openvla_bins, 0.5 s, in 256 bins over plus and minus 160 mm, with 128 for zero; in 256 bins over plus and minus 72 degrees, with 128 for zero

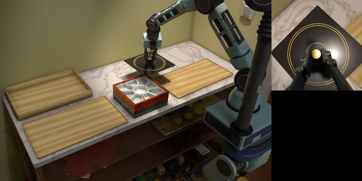R 81 -183 1745, -5 57 82, 99 -5 9, 27. Base. Camera 1830, 1 -82 -58

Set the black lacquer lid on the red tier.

103 184 51 127 130 129 1 128 128 128
